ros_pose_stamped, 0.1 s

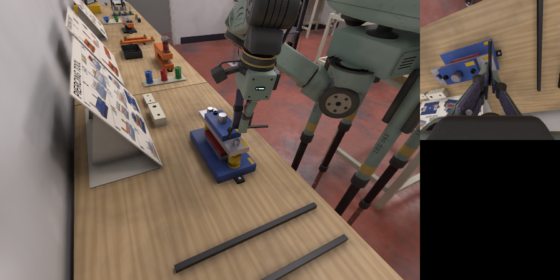R 618 54 174, 3 -9 -100, 28 96 -8, 5. Base. Camera 870 406 477, -33 -69 -64, -91 41 3
pose: {position: {x: 0.6180, y: 0.0543, z: 0.1745}, orientation: {x: 0.143, y: 0.989, z: -0.042, w: 0.020}}
gripper: {position: 0.0047}
base: {forward: 0.0000, left: 0.0000, turn_left: 0.000}

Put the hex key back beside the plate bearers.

pose: {position: {x: 0.6194, y: 0.0634, z: 0.1672}, orientation: {x: -0.042, y: 0.997, z: -0.057, w: 0.016}}
gripper: {position: 0.0004}
base: {forward: 0.0000, left: 0.0001, turn_left: 0.000}
